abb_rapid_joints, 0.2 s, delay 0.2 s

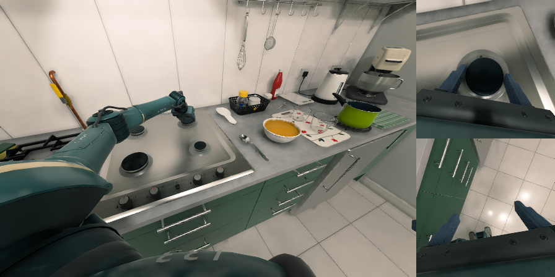R joints 68 84 -53 135 -101 89 57, 382 -328 157, 41 -5 -91, -13 -99 -1, 110. L joints 75 48 -76 52 -117 53 29, 681 489 39, 55 21 -81, 33 -94 -2, 75. Torso joints 412. Base. Head 28 38. Camera 105 40 452, 70 37 -62, 47 -88 0
T_ROB_R: MoveAbsJ [68.5,83.6,-53.4,135.0,-101.2,89.3,57.2], vmax, fine, tool0;
T_ROB_R: g_MoveTo 109.7;
T_ROB_L: MoveAbsJ [74.7,47.7,-76.0,52.1,-117.1,53.4,29.1], vmax, fine, tool0;
T_ROB_L: g_MoveTo 75.1;
Set_torso [411.6];
Set_base [0.0,0.0,0.0];
Set_head [28.1,38.0];

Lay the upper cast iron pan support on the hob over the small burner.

T_ROB_R: MoveAbsJ [68.5,83.4,-53.4,135.0,-101.2,89.5,57.3], vmax, fine, tool0;
T_ROB_L: MoveAbsJ [74.7,47.4,-76.1,51.7,-117.1,53.6,28.9], vmax, fine, tool0;
T_ROB_L: g_MoveTo 92.7;
Set_base [-0.1,0.2,0.0];
